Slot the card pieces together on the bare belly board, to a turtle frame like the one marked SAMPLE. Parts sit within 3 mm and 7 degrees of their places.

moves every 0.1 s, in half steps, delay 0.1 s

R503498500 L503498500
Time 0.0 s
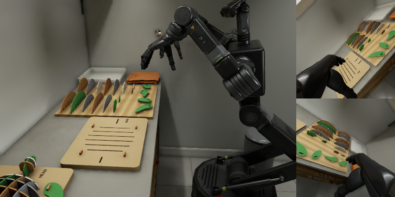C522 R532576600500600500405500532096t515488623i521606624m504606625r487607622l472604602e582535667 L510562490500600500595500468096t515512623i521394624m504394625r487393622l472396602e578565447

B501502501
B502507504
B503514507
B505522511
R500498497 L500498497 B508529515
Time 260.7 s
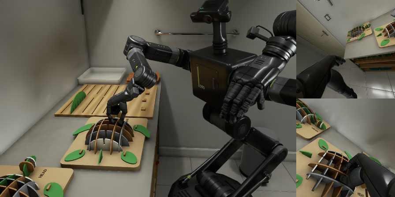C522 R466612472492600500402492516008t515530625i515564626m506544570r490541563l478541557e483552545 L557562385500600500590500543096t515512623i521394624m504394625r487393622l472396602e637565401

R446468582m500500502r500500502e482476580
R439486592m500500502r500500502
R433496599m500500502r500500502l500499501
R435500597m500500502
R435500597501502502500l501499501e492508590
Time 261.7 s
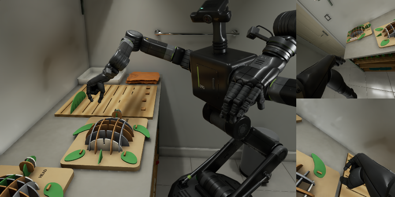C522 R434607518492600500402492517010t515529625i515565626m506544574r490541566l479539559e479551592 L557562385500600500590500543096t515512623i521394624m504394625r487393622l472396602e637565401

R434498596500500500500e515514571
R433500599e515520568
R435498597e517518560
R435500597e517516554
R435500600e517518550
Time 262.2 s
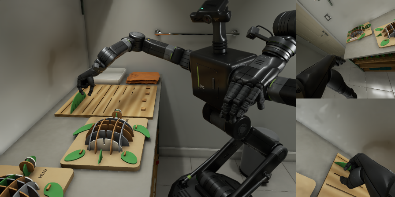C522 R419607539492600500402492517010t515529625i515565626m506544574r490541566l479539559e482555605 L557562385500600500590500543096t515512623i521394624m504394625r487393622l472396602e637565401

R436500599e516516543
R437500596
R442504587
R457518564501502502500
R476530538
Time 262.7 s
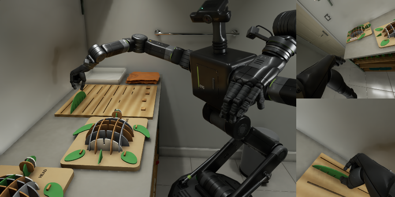C522 R403609562492600500402492517010t515529625i515565626m506544574r490541566l479539559e486559615 L557561385500600500590500543096t515512623i521394624m504394625r487393622l472396602e637565401

R490526517
hold
hold
hold
hold
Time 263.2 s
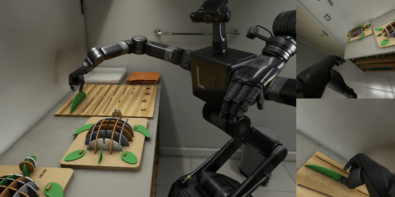C522 R401613565492600501402491517010t515529625i515565626m506544574r490541566l479539559e486561617 L557562385500600500590500543096t515512623i521394624m504394625r487393622l472396602e637565401

hold
R502498499
hold
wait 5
R501510502t500506500i500494500
R502524503
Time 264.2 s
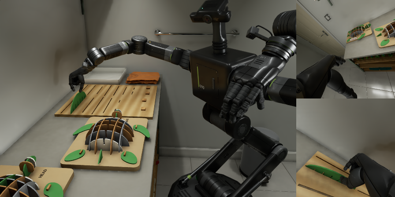C522 R401613565491600501402491517010t515529625i515565626m506544574r490541566l479539559e486561616 L557562385500600500590500543096t515512623i521394624m504394625r487393622l472396602e637565401

R504532502t500506500i501494500
R502528503t500506500i501494500
R501520502t500506500i501494500
R501512502t500506500i501494500e499500498
R503504500t500503499i500495499e498496497
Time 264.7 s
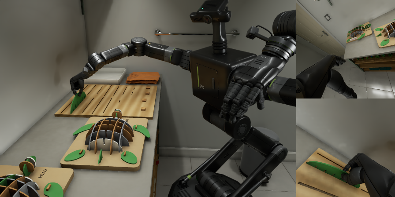C522 R401620565492600501402492517000t515538625i516556626m506544574r490541566l479539559e485564617 L557562385500600500590500543096t515512623i521394624m504394625r487393622l472396602e637565401

Rt501505498i501494498m500500499r500500499l500500499e499498498
Rm500500497r500500497l500500498
Ri501496498l500500497
Rm500500497r500500497
R501496502m500500497r500500497l500501498
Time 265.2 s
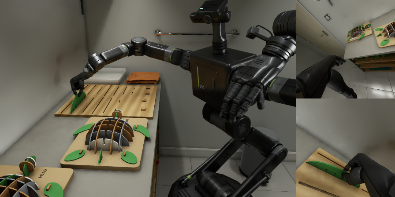C522 R401620565491600501402491517000t515539624i517554626m506544571r490541563l478539557e485563616 L557561385500600500590500543096t515512623i521394624m504394625r487393622l472396602e637565401

R501474502
R503450498
R515434477
R530436453e497468485
R545450427e493468473
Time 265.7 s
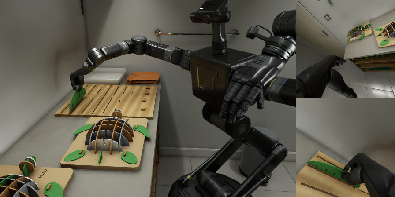C522 R403610561491600501402491517000t515539624i517555625m506544569r490540561l478540555e485560615 L557561385500600500590500543096t515512623i521394624m504394625r487393622l472396602e637565401

R556466414e490472465
R560478406e485480459
R560480406e483478450
R559478405e483476443
R560480406e485474439
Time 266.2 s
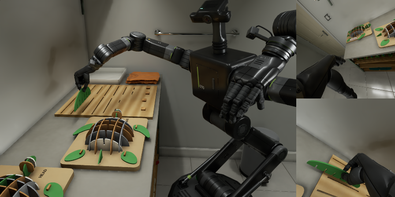C522 R416604541491600501402491517000t515539624i517555625m506544569r490540561l478540555e483555608 L557562385500600500590500543096t515512623i521394624m504394625r487393622l472396602e637565401

R560480406e486474433
R560478406e488476429
R560478406e490478426
R560480406e494478420
R560478406e498476420
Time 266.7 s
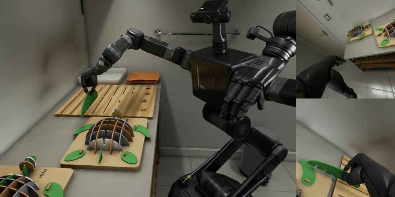C522 R431600517491600501402491517000t515539624i517555625m506544569r490540561l478540555e480549591 L557562385500600500590500543096t515512623i521394624m504394625r487393622l472396602e636565401

R560478409e500482416
R561478408e505482412
R560480406e510484408
R558480407e515484409
R558480407e520488406
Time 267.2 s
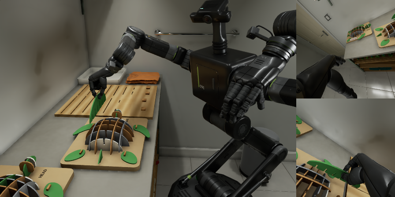C522 R447594491491600501402491517000t515539624i517555625m506544569r490540561l478540555e481543565 L557562385500600500590500543096t515512623i521394624m504394625r487393622l472396602e637565401

R556482411e524492411
R554486418e527494418
R541504440
R526522464
R511522487
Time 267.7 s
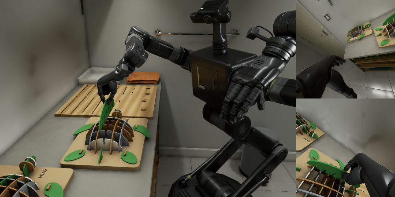C522 R458593473491600501402491517000t515539624i517555625m506544569r490540561l478540555e486542549 L557562385500600500590500543096t515512623i521394624m504394625r487393622l472396602e637565401

R503510498
hold
hold
hold
hold
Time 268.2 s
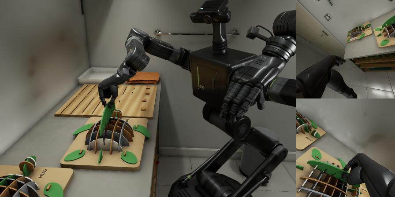C522 R459596472491600501402491517000t515539624i517555625m506544569r490540561l478540555e486544547 L557562385500600500590500543096t515512623i521394624m504394625r487393622l472396602e637565401

hold
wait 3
R501498504
R499498506
hold
hold
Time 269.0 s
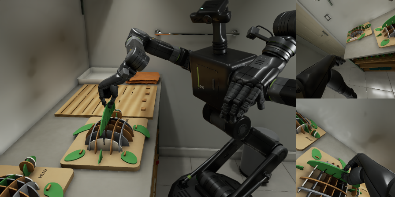C522 R458596472491600501402491517000t515539624i517555625m506544569r490540561l478540555e486544547 L557562385500600500590500543096t515512623i521394624m504394625r487393622l472396602e637565401

hold
R500502503498498497500
R498508504498498494500
R498514504
R501518504
R502522503
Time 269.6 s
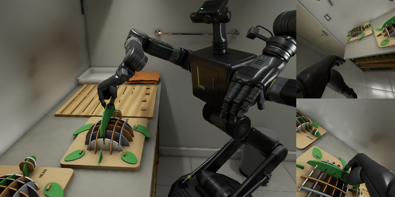C522 R458598473494600500402494516000t515539624i517555625m506544569r490540561l478540555e485545548 L557562385500600500590500543096t515512623i521394624m504394625r487393622l472396602e637565401

R502528503
R501534502
R501538502
R501536502
R501530502e500508493
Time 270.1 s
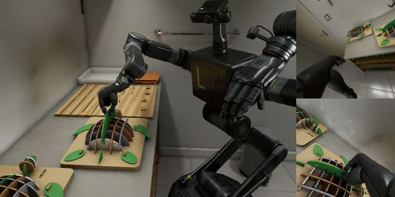C522 R458605473494600500402494516000t515539624i517555625m506544569r490540561l478540555e484549548 L557562385500600500590500543096t515512623i521394624m504394625r487393622l472396602e637565401

R502532503
R502534503
R500536503
R500532503
R501520502
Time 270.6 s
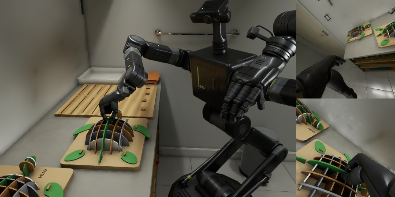C522 R458614473494600500402494516000t515539624i517555625m506544569r490540561l478540555e483553547 L557562385500600500590500543096t515512623i521394624m504394625r487393622l472396602e637565401

hold
hold
hold
hold
Rt500502499i500498499
R501502504t500499500i500499500
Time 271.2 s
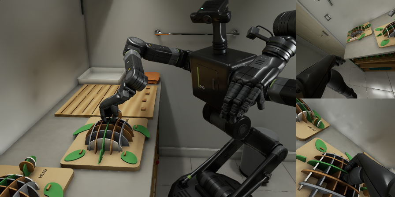C522 R458617472494600500402494517000t515540624i517555625m506544569r490540561l478540555e482554546 L557562385500600500590500543096t515512623i521394624m504394625r487393622l472396602e637565401

R501500504i500501500
Rt500498500i500502500
R500496503t500498500i500503500
R501490502t500497500i500503500
R501474502t500492500i499508500m500500502r500500502l500500501
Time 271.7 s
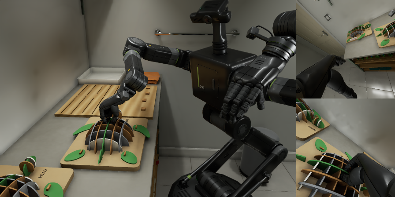C522 R458617473494600500402494516000t515536624i517557625m506544569r490540561l478540555e482554547 L557562385500600500590500543096t515512623i521394624m504394625r487393622l472396602e637565401

R504454505l501499503
R511436519t500494500m500500502r500499503
R520432530m500500502r500500502l501499503e503458528
R519452526m500500502r500500502e504470522
Rm500500502r500500502e503486508
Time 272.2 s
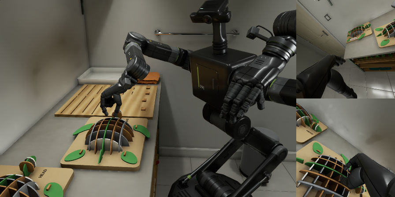C522 R461605476494600500402494517010t515529624i516564625m506544572r490540564l479539559e483548550 L557561385500600500590500543096t515512623i521394624m504394625r487393622l472396602e637565401

Rm500500502
hold
hold
Rm500500501
R505492506t500497500i499503500
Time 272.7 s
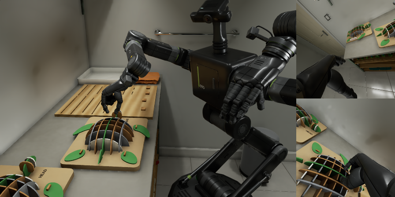C522 R461604476494600500402494516010t515529624i516565625m506544574r490540566l479539559e483547551 L557562385500600500590500543096t515512623i521394624m504394625r487393622l472396602e637565401

R518468524t500492500i499509500
R532440544t500486500i500514500
R540422558t500483500i500517500
R542422561t500482500i500517500e510456550
R541428556t500482500i500517500e518446549
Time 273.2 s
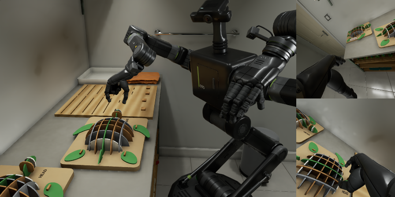C522 R467593485494600500402494516034t515513625i515581626m506544574r490540566l479539559e483541558 L557562385500600500590500543096t515512623i521394624m504394625r487393622l472396602e637565401

R537434550t500483500i500516500e528438544
R530446540t500483498i500514499e526448535
R524458532i500510498
R514478519
hold
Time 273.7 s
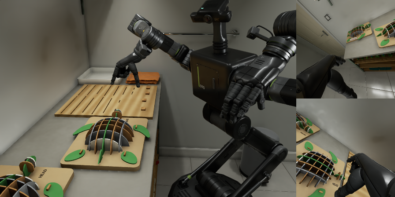C522 R475580495494600500402494516070t515489623i515604624m506544574r490540566l479539559e488529569 L557562385500600500590500543096t515512623i521394624m504394625r487393622l472396602e637565401

hold
hold
hold
hold
hold
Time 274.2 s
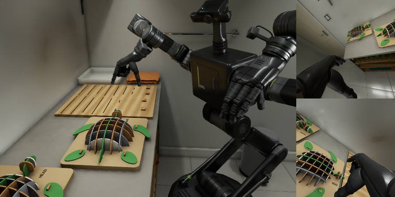C522 R475580495494600500402494516071t515488623i515604624m506544574r490540566l479539559e488529569 L557562385500600500590500543096t515512623i521394624m504394625r487393622l472396602e637565401

hold
hold
hold
hold
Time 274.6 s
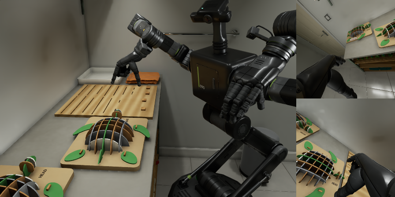C522 R475580495494600500402494516071t515488623i515604624m506544574r490540566l479539559e488529569 L557562385500600500590500543096t515512623i521394624m504394625r487393622l472396602e637565401

hold
hold
hold
hold
hold
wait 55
done
